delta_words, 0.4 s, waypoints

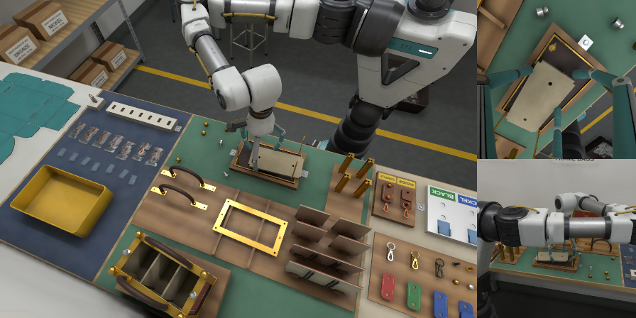R 41 705 443, 1 100 -1, 22 0 98, 87, tips 0 -54 199, 33 20 199, -48 30 200. Base. Camera 740, -3 86 52, 100 4 0

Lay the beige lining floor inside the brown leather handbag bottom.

R left 17 down 1 away 15 cw 4 close 15t500508500i500500500m509489500 B500500500
